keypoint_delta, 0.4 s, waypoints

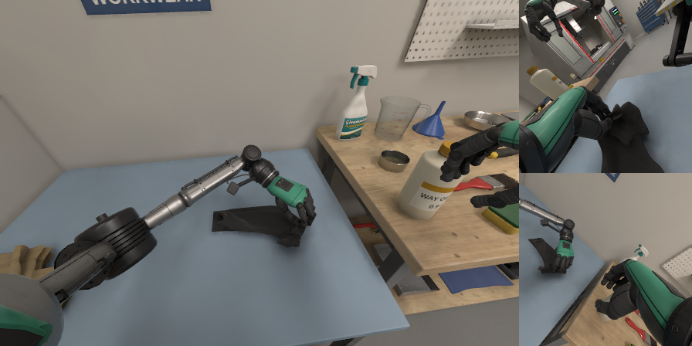R 294 204 209, -9 97 24, -34 -26 90, 30, tips 15 24 124, 21 69 125, 4 69 125, -13 70 122, -28 72 109. L 94 447 324, 31 92 -23, -75 39 54, 1, tips 15 -42 122, 20 -58 125, 3 -58 125, -13 -53 122, -28 -55 109. Base. Head 14 33. Camera 1316, -2 63 77, 100 3 0

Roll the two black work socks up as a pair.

R500500500502501496499499504t500500500i500500500m500500500r500500500l500501500 L476502521537479474528477481t501487495i500510496m501504498r500500500l500501500
